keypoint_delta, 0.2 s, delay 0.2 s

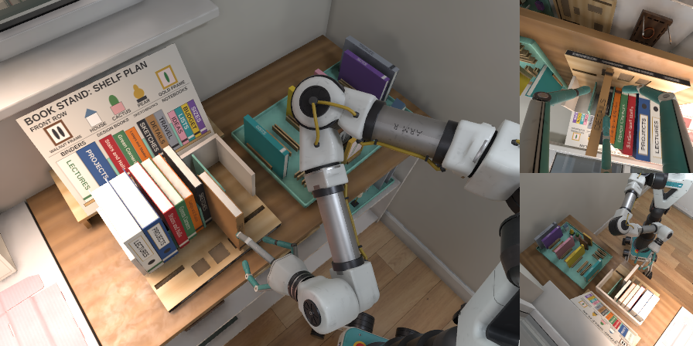R -21 879 328, -49 62 61, -86 -21 -47, 72, tips 0 -43 200, 37 21 200, -37 21 200. Base. Camera 1007, 0 85 52, 100 0 0

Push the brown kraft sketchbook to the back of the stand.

R502544508499516483497484511t500500499i500500500m499500499 B500500500
